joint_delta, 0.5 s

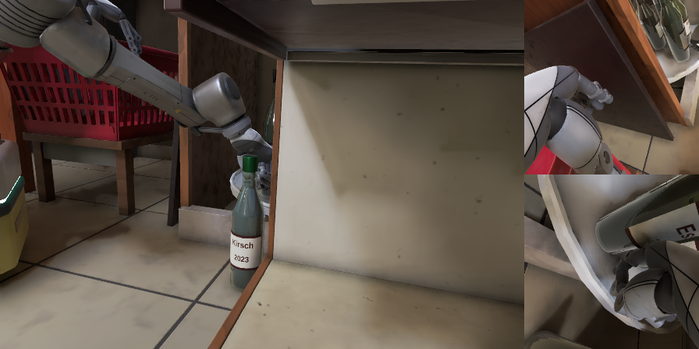R joints 39 13 -43 41 9 -45 16, 733 -240 27, -5 -41 -91, 93 32 -20, 0, tips 27 85 102, 23 116 132, 5 44 71, -11 41 63. L joints 11 -6 -31 131 -21 -110 21, 477 96 331, 0 0 -100, -100 0 0, 104, tips 9 10 133, 25 -112 135, 7 -113 135, -11 -113 131. Torso joints 292. Camera 395 -859 250, 47 85 -24, 88 -47 4

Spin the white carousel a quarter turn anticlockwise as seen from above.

R516489495461530480476500t500500500i512487503m500500499r500500500 L502499501499500498500500 T499
